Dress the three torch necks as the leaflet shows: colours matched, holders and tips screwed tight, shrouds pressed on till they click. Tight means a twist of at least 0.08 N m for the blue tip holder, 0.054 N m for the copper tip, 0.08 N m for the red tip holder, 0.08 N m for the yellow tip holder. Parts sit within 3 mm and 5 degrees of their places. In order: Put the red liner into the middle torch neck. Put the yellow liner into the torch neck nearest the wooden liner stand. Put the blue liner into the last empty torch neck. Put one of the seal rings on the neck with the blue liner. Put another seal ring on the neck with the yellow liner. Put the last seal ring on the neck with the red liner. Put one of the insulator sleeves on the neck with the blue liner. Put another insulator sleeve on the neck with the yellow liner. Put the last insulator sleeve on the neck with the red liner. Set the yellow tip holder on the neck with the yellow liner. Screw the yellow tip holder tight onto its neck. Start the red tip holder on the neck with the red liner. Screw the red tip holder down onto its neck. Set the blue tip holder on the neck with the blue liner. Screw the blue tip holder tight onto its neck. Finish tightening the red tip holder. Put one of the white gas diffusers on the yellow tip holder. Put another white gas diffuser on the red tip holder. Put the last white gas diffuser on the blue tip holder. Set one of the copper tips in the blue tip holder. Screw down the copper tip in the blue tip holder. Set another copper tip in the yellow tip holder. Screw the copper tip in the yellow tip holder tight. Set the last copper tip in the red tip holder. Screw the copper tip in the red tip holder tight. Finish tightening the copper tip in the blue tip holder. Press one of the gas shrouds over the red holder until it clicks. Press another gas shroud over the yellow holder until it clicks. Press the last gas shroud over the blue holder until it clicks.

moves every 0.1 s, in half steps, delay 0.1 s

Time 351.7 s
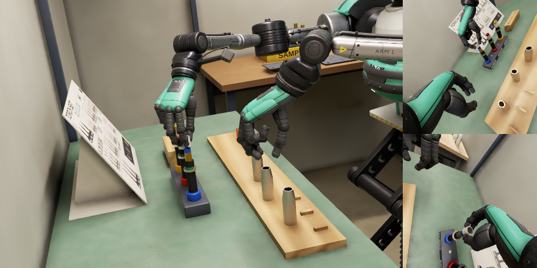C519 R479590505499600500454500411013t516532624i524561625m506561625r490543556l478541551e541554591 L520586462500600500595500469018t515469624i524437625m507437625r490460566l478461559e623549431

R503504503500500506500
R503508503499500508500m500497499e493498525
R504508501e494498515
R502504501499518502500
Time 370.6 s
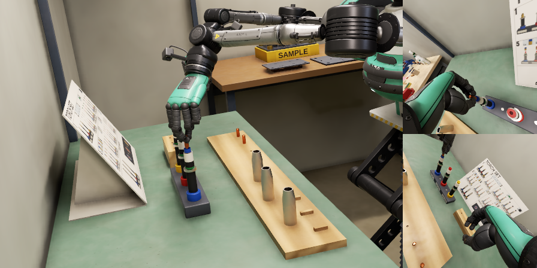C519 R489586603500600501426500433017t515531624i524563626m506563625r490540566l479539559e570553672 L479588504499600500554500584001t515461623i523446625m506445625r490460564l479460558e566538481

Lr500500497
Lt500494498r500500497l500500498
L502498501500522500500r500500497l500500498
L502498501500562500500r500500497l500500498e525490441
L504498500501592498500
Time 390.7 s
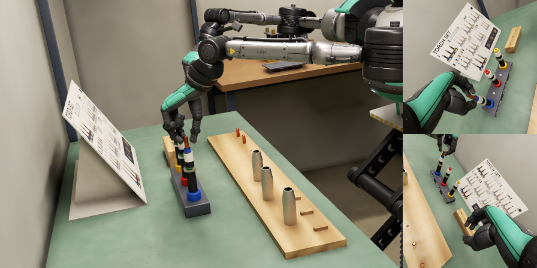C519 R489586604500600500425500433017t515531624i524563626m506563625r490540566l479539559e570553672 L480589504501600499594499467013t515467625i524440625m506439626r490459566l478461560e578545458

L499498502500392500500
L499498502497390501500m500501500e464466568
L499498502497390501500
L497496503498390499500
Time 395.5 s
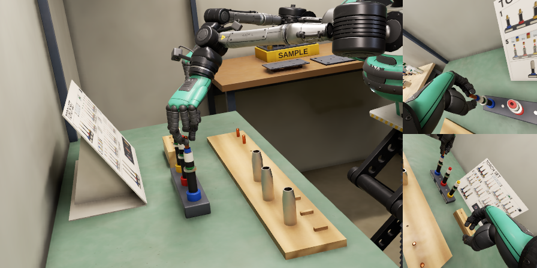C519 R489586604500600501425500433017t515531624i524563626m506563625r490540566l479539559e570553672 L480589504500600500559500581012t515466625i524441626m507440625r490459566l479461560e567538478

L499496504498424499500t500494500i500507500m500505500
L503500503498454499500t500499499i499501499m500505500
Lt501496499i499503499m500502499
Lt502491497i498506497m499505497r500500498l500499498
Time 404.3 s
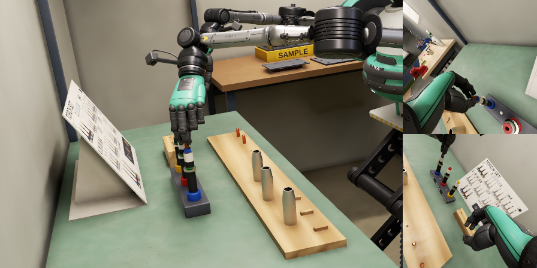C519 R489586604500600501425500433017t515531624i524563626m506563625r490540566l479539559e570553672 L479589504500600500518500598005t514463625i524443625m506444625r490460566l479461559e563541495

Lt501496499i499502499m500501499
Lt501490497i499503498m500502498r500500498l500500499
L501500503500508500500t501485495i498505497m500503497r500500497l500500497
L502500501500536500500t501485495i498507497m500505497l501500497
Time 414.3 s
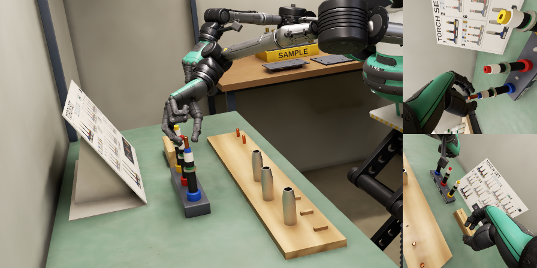C519 R489586604500600501425500433017t515531624i524563626m506563625r490540566l479539559e570553672 L480590505510571430599499514020t515470625i523436625m507436625r490460566l479461560e565537489

L500498500499490502500
L501500498
hold
L500500500500500500500
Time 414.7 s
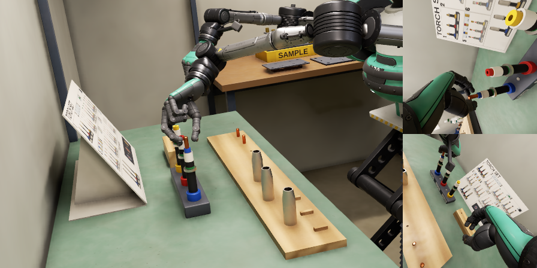C519 R489586604500600501426500433017t515531624i524563626m506563625r490540566l479539559e570553672 L480590505515571431598500521020t515470625i523436625m507436625r490460566l479461560e563539494

hold
L500500500t500497500i500502501m500502501
L498500493t500496499i500501500m500501500e502492501
L498502489t501488497i500505499m499504499r500500498l500499498e501496498
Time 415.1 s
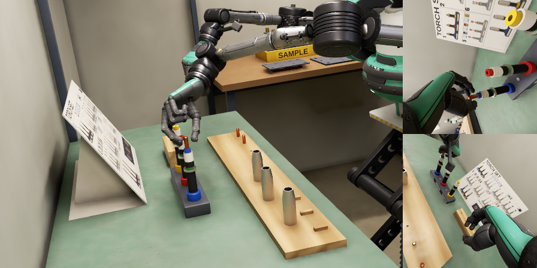C519 R489586604500600500425500433017t515531624i524563626m506563625r490540566l479539559e570553672 L479590505515571431598500521018t515469625i523436626m507437625r490460566l479461560e563539494

L499502491500498500500t500496500i500505500m500504500r500500501l500499500e501502496
Lm500504500r500500501e500502500
Lt500505501i500504501m500504501r500500501l500500501
Li500501500m500505500
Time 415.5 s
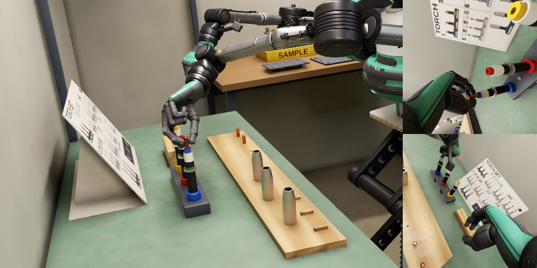C519 R489586604500600501426500433017t515531624i524563626m506563625r490540566l479539559e570553672 L479591504516571431598500522009t515464624i523441626m506441625r490460566l479460560e563538494

Lm500505500
Lm500505500
Lt500496499i500503499m500501499
Lt501483495i499510497m499506496r500500498l500500498
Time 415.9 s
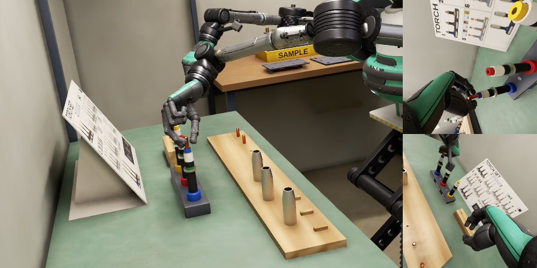C519 R489586604500600500425500433017t515531624i524563626m506563625r490540566l479539559e570553672 L479590504516571431598500522010t515468624i524441626m506446626r490460566l479461560e563538494

Lt503471489i497516494m499511493r500500497
Lt503472487i497516493m499513493r500500497l501500497
Lt503475488m499510494r500500497
L501498503500504500500t503478490i497515494m499509495r500500497l501499498
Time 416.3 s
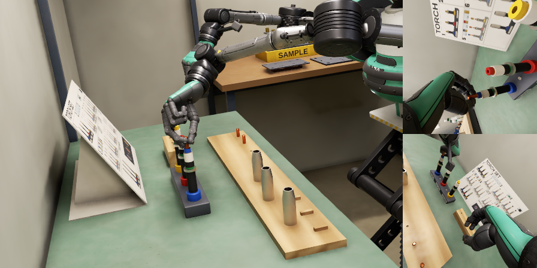C519 R489586603500600501426500433017t515531624i524563626m506563625r490540566l479539559e570553672 L479591504516571431598500522001t515462623i524444625m507449624r490460563l479461557e563538494

L501498503500516500500t503476490i496516494r500500497l501500498
L504498501500532500500t504473488i495518493m500509495r500500497l500500498
L506498502500540500500t504470485i495519491m499511494l500500498
L506500502500540500500r500499497l500500498
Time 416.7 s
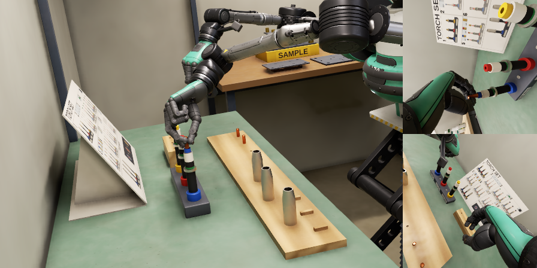C519 R489586604500600500426500433017t515531624i524563626m506563625r490540566l479539559e570553672 L479590504505571429600500507000t516461623i523443626m507450624r490460560l479460554e565536489

L504500501501540498500t503473487i499521491l500499498
L504498501501540498500t503472487i502522491r500499498l500499498
L504498501500540500500t503470486i502523490m500511494e525488450
L506498502500540500500t502470485r499499499l500499499
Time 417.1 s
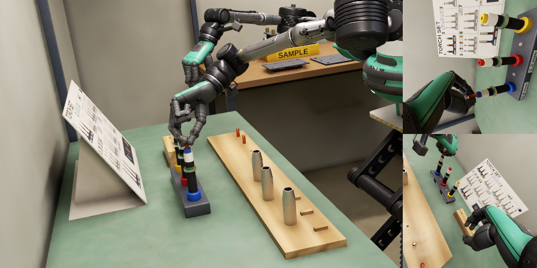C519 R489586603500600500426500433017t515531624i524563626m506563625r490540566l479539559e570553672 L479590503485571431598500478000t516460623i521443626m505453623r490459557l479459552e570533477

L507502505501542498500m500505498l500499499
L508504507501540498500t501472486i494522490m500505497r500499499
L507504509501526498500
hold
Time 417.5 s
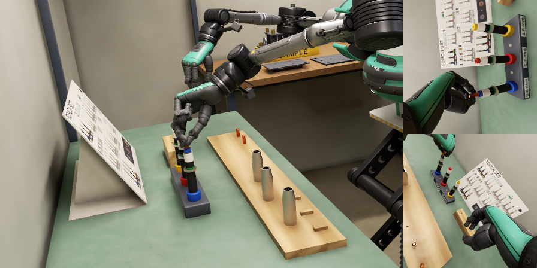C519 R489586603500600501426500433017t515531624i524563626m506563625r490540566l479539559e570553672 L479590502466570437588501453000t516459623i523443626m505457621r490458556l478458551e575532466

L505502510t502472486i497524490m499507496r500499499
hold
L501498503500500500500
hold
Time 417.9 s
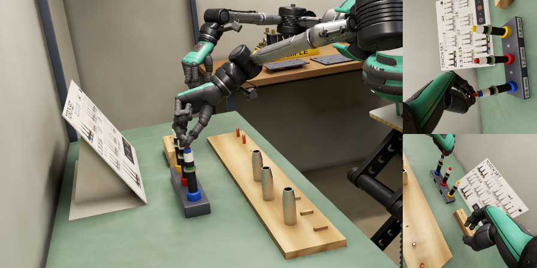C519 R489586603500600501426500433017t515531624i524563626m506563625r490540566l479539559e570553672 L479590502465570438587501451000t516459623i522444627m505458621r490457556l478458551e576532465

hold
hold
L502498501500500500500t501472486i496524489m499506496
hold
hold
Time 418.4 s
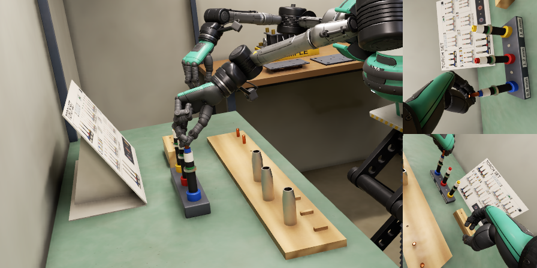C519 R489586604500600501425500433017t515531624i524563626m506563625r490540566l479539559e570553672 L479590502464570438587501451000t516458623i523444627m505459620r490457556l478458551e577532464

L501500503
Lt500473487i495521491
L504502506499502497500t500487494i498511496m499502498
L507504511500506496500t501501500i499500500m499499500
L508504512501508496500t501502500i499499500m499498501
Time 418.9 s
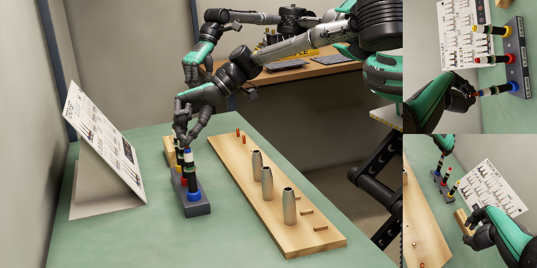C519 R489586603500600501425500433017t515531624i524563626m506563625r490540566l479539559e570553672 L479590502463570438586501450000t517459623i525444627m506459620r490457556l478458551e577532464

Lt501502500i499499500m499497501
Lt501501499i500499499m500496500
Lt500502499i499498499m500496500
Lt499508500i500491499m501484502r500502503l500501501
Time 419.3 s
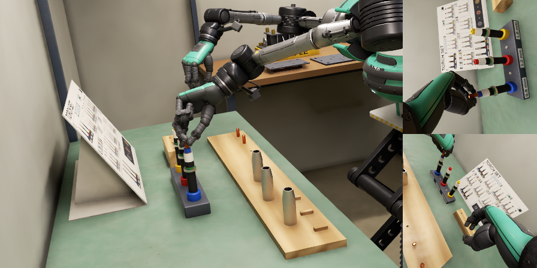C519 R489586603500600501426500433017t515531624i524563626m506563625r490540566l479539559e570553672 L479590503462570440585501447000t517463623i524440627m505456620r490457556l478458551e577532463

Lt498510501i499495498m502481504r500502506l501502505
Lt498506502i500498499m503478505r500501504l500502504
L500502504499496497500t499500501i500503499m504484503r499499505l500500504
L500500500500492500500m501497501r500500505l500501504
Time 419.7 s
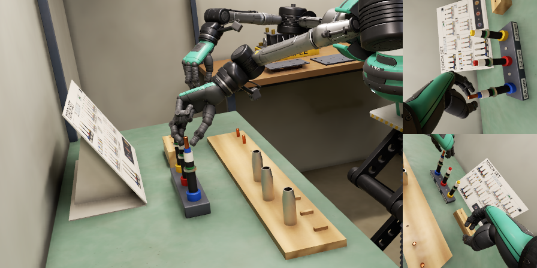C519 R489586604500600501425500433017t515531624i524563626m506563625r490540566l479539559e570553672 L480590504462571440585500447022t516471624i524435625m507435624r490459560l478460555e577532463

L500500500500492500500i500502500m499504500r500501505l501501504
Lm498507500
L501500498
hold
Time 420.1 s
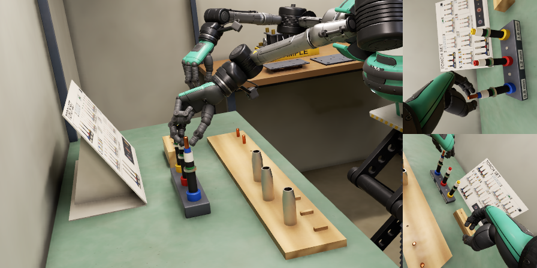C519 R489586604500600501425500433017t515531624i524563626m506563625r490540566l479539559e570553672 L480590504465571439587500451017t515469624i524437625m507437625r490460566l479461559e576532465

hold
R506506502 L500488500
R513514505500498500500 L500470500
R529530513 L504456495503500499500
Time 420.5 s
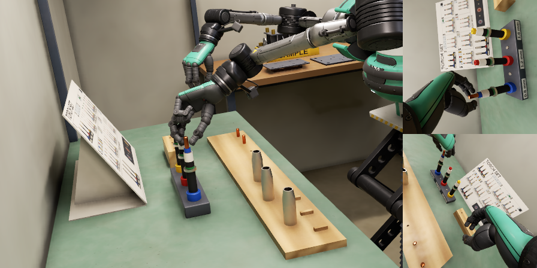C519 R490587604500600501426500433017t515531624i524563626m506563625r490540566l479539559e571553673 L480589504465571438587500451016t515469624i524438625m506438625r490460566l479461559e576532465

R550546521 L511452489505498498500t500501500i500499500m500499500
R566560529 L528458470513496494500t500507500i500493500m500493500e534482468
R575570533 L548474447525492490500t500509500i500491500m500491500e552494443
R572582529 L561490429534490485500e566506427
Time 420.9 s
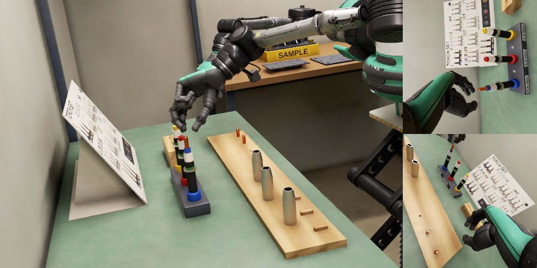C519 R500597609499600501426500433017t515531624i524563626m506563625r490540566l479539559e580555678 L484580500468576443588501452024t515472624i524434625m506434625r490460566l479461559e581529461

R560594523 L568502423536490484500e577518422
R543586516499498497500 L568506423536490484500e578524429
R525564512 L567512425536490484500e580532436
R511536506500500500500 L565512424534490483500
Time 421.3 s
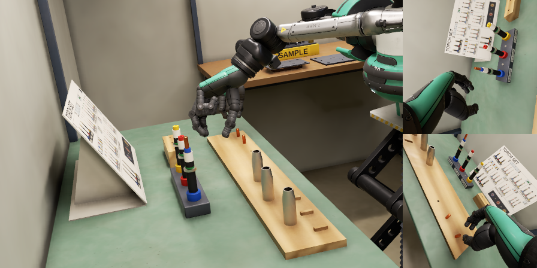C519 R512615613500600500427500432017t515531624i524563626m506563625r490540566l479539559e593557683 L498581485480591462591503459034t515478624i524429625m506429625r490460566l479461559e596532446

R504516501 L568514423535490481500
R502502501 L568514423537488482500
L568514423536488484500
L557512434529492485500
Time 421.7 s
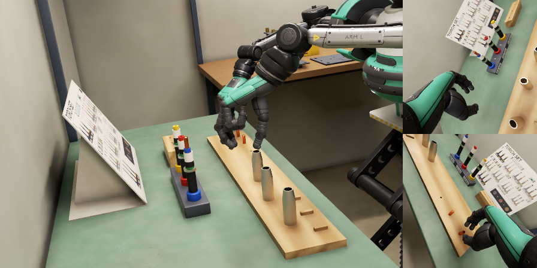C519 R513618614500600500426500432017t515531624i524563626m506563625r490540566l479539559e594557683 L512584470493599486594502466034t515478624i524429625m506429625r490460566l479461559e613540435

L542508452521494489500
L523504474514496492500
L508502490
hold
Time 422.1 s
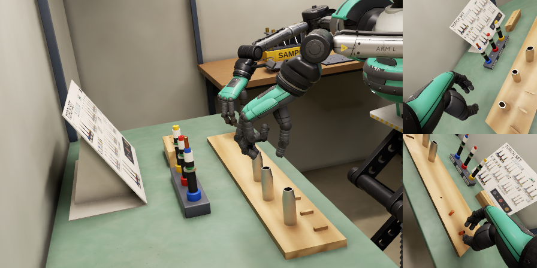C519 R513618614500600500426500432017t515531624i524563626m506563625r490540566l479539559e594557683 L520586462499600500595501470034t515478624i524429625m506429625r490460566l479461559e623546431

hold
R500512500t500502500i500498500m500498500
R500524500t500504499i499497499r500500499
R500530500t500502500i500498500r500501500
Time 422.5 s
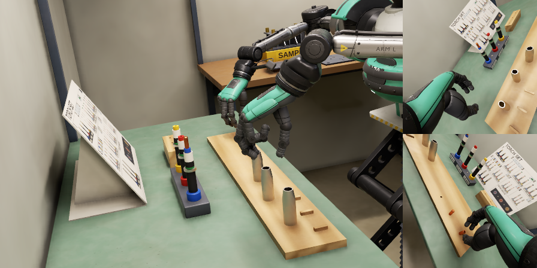C519 R513620614500600500427500432016t515532624i524562626m506562625r490540566l479539559e594557683 L520586462500600500595500470034t515478624i524429625m506429625r490460566l479461559e623546431

R500526500t500503500i499498500r500500499 L500500500
R499518502t500505499i500497499m500498499r500500498l500501498
R499510502t500499500i500499500m500500501r500500501l500500501
Ri500501500r500500501
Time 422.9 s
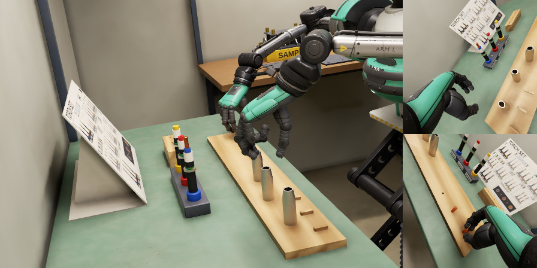C519 R513625614500600500426500432009t515536624i523559625m506560625r490540565l478539558e593558683 L520586462500600500595500470034t515478624i524429625m506429625r490460566l479461559e623546431

Rm500501501l501500501
Rt500501500i500498500m500497499
Rt500504500i500496500m500494499
Ri500496500
Rt500504500i500495500m500496500
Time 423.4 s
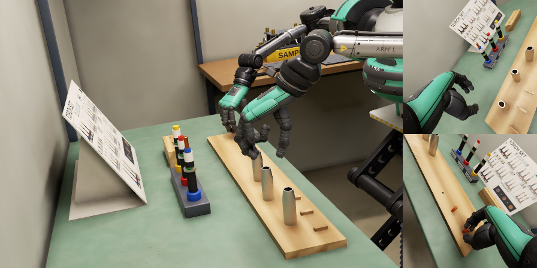C519 R513625614500600500427500432009t515535624i524558625m506558625r490540566l479539559e593558683 L520586462500600500595500470034t515478624i524429625m506429625r490460566l479461559e623546431

Rt500503500i500495500m500496500
Rt500499500i500500499m500496500
Rt500501500i500498500m500500499
Rt501506498i499497499m500500499r500500498l500500499
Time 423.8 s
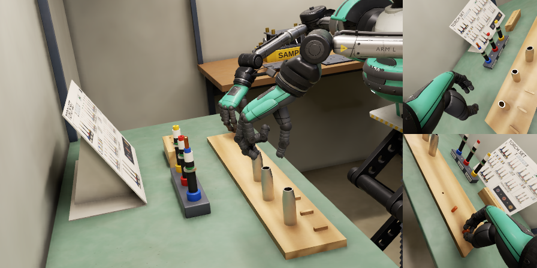C519 R513625614500600500427500432003t515536625i524555626m506553625r490540566l479539559e593558683 L520586462500600500595500470034t515478624i524429625m506429625r490460566l479461559e623546431

Rt501506498r500500497l500500497
Rm500499500
Rt500504499r500500497
Rl500501498
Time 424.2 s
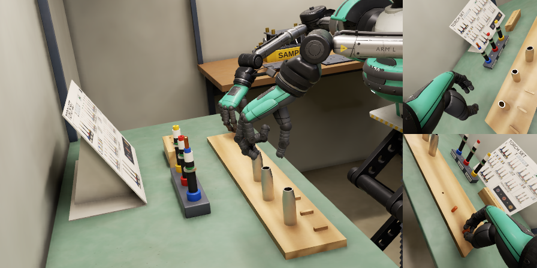C519 R513625614500600500426500432002t515538624i524555626m506554625r490540563l479539557e593558683 L520586462500600500595500470034t515478624i524429625m506429625r490460566l479461559e623546431

Rr500501498
R500496500
R501482498
R501464498
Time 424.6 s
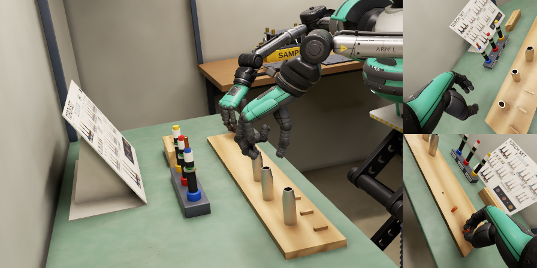C519 R513625614500600500426500432002t515537624i524555626m506554625r490541561l479540555e593558683 L520586462500600500595500470034t515478624i524429625m506429625r490460566l479461559e623546431

R495438492500496500500
R488418481500490500500
R477414464500482500500
R468424449501476498500
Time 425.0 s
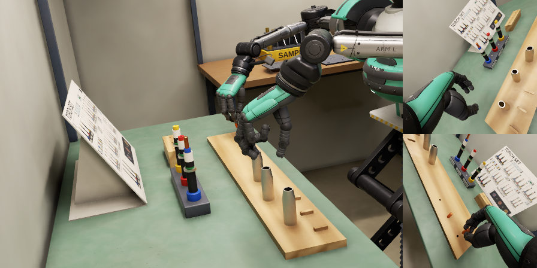C519 R512613612500600500429500430002t515538624i524555626m506554625r490541561l479540555e593557682 L520586462500600500595500470034t515478624i524429625m506429625r490460566l479461559e623546431

R456436434501472498500
R451444426500472500500e407492456
R447452420500470500500e407486448
R445456415500470500500t502505499i499496499r500501499l500500499e406482437
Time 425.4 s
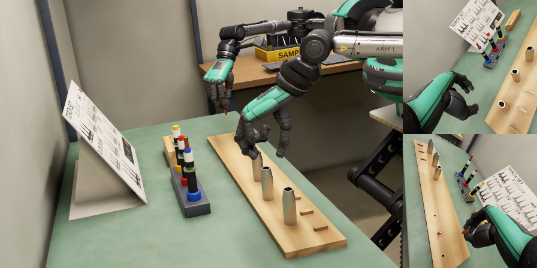C519 R503599599501600501443501418002t515538624i524555626m506554625r490541561l479540555e577556676 L520586462500600500595500470034t515478624i524429625m506429625r490460566l479461559e623546431

R445462413500470500500m500498499r500501498
R443462412499470502500t502506498i499495498
R443464412497468501500t501506498m500497499l500500499
R443464412497468501500r499500499
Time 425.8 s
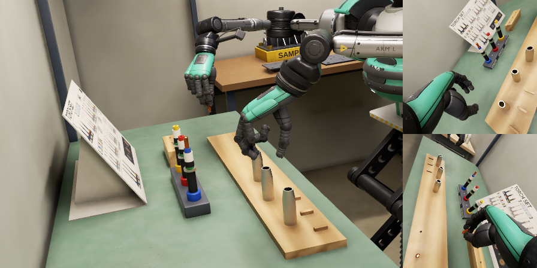C519 R491591581501600501463501407002t515538624i524555626m506554625r490542559l478540554e557553661 L520586462500600500595500470034t515478624i524429625m506429625r490460566l479461559e623546431

R441466412499470502500
R441470412499470502500
R445480415500472500500
R450492423499476502500
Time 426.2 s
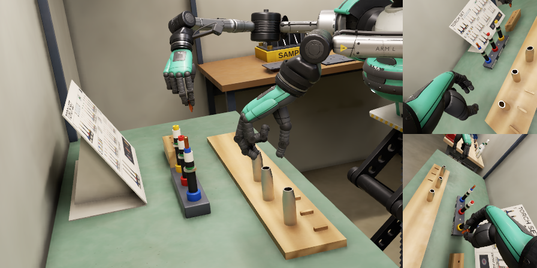C519 R479584563501600500485500401001t515538624i524555626m506553625r490542559l478540553e543551638 L520586462500600500595500470034t515478624i524429625m506429625r490460566l479461559e623546431

R462508443501486503500
R476520463
R487516482
R493506495499500502500t501505499i499496499m500499500
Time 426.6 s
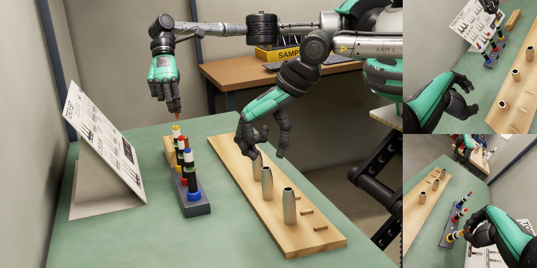C519 R471585550501600501497501400001t515538624i524555626m506553625r490542559l478540553e538550615 L520586462500600500595500470034t515478624i524429625m506429625r490460566l479461559e623546431

R497500501t501504499
Rr500500501
Rl501500501
hold
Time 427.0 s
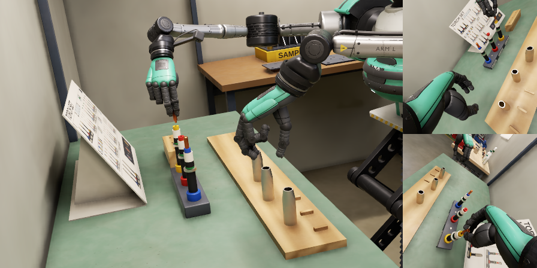C519 R470586549500600500497500400002t515537624i524555626m506553625r490542559l478540553e538551613 L520586462500600500595500470034t515478624i524429625m506429625r490460566l479461559e623546431

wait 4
R501500503
hold
hold
hold
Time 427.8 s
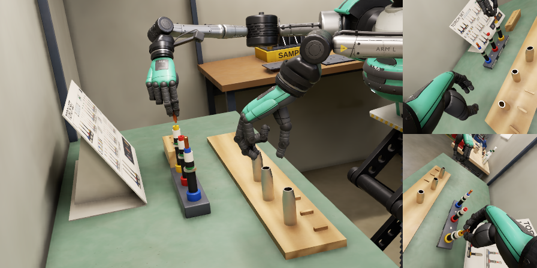C519 R470586549500600500497500400002t515537624i524555626m506553625r490542560l479540554e538551614 L520586462500600500595500470034t515478624i524429625m506429625r490460566l479461559e623546431

R501504498497500501500
R501510498494500504500
R500512500
R499508502
